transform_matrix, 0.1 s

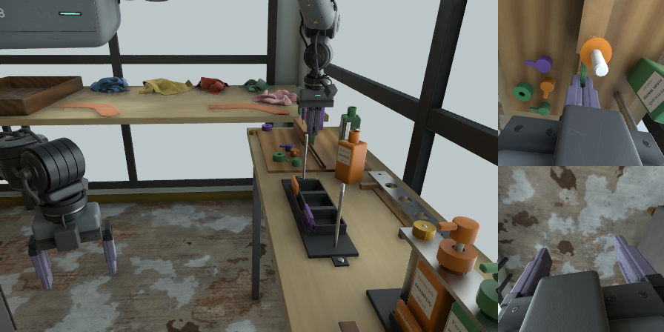R 391 24 751, 0 0 -100, 0 -100 0, 94. L 138 643 871, 0 0 -100, 30 95 0, 5. Base. Camera 938 128 1163, -85 34 -40, 37 93 1
right matrix: 1.000 0.000 0.000 0.391 0.000 -1.000 0.000 0.024 0.000 0.000 -1.000 0.751; gripper: 0.094
left matrix: -0.953 0.304 0.003 0.138 0.304 0.953 -0.001 0.643 -0.004 0.000 -1.000 0.871; gripper: 0.005
base: 0.000 0.000 0.000

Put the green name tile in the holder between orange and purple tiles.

right matrix: 1.000 0.001 0.000 0.391 0.001 -1.000 0.000 0.024 0.000 0.000 -1.000 0.751
left matrix: -0.953 0.304 0.003 0.162 0.304 0.953 -0.003 0.627 -0.004 -0.002 -1.000 0.903; gripper: 0.000
